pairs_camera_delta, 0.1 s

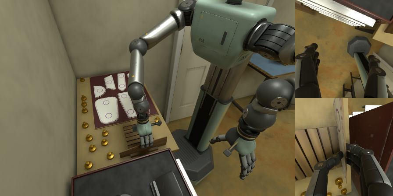R -10 248 848, 8 90 43, 29 39 -87, 0, tips 0 -9 145, 23 8 146, 0 8 146, -23 8 146. L 310 220 597, -1 73 68, -55 -57 61, 126, tips 0 76 145, 23 -74 147, 0 -74 147, -23 -74 147. Base. Camera 1676, 2 -74 -67

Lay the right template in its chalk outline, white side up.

R: position x=+0 y=-10 z=-10 thumb thumb_x=+0 thumb_y=+12 thumb_z=-5 index index_x=+0 index_y=-4 index_z=-2 middle middle_x=+0 middle_y=-4 middle_z=-2 ring ring_x=+0 ring_y=-6 ring_z=-3 | L: position x=+0 y=+0 z=+0 rotation rx=+0.0 ry=+0.0 rz=+0.0 | base forward=+0 left=+0 turn_left=+0.0
